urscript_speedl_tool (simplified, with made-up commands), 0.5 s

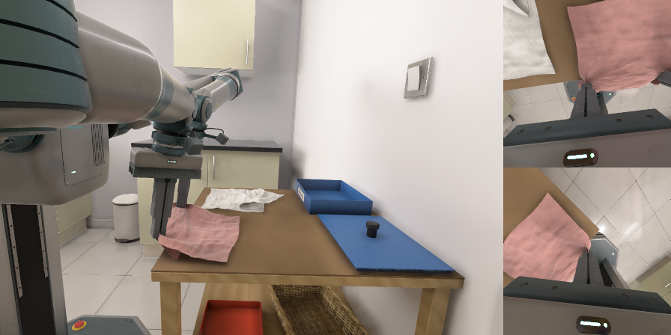R -184 230 499, -15 99 -1, -81 -13 -57, 2. L -185 229 681, -15 99 0, 1 0 -100, 2. Base. Camera 278, 1 18 98, 100 -4 0

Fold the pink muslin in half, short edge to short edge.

right: speedl(in_tool([-0.057, 0.090, 0.037, -0.35, -0.22, 0.09]), a=5)
right: rq_move(255)
left: speedl(in_tool([-0.104, 0.001, 0.036, 0.01, -0.41, 0.00]), a=5)
left: rq_move(255)
set_base([0.001, 0.000, -0.001])
